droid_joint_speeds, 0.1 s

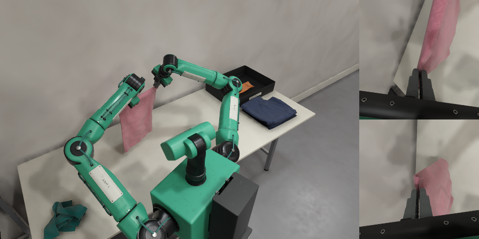R joints 126 58 -88 102 -89 93 -46, 599 -342 1269, 57 0 -82, -82 0 -57, 4. L joints 122 2 -82 79 85 -97 -13, 600 -107 1272, 57 0 -82, -82 -1 -57, 4. Torso joints 574. Base. Camera -297 473 2039, 51 -57 -65, -76 -65 -3

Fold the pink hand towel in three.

[-0.01, -0.03, -0.01, -0.02, -0.01, 0.00, 0.01, 0.95, -0.01, 0.02, 0.00, 0.01, 0.00, 0.01, -0.01, 1.00, 0.000, -0.190, -0.199, -0.53]
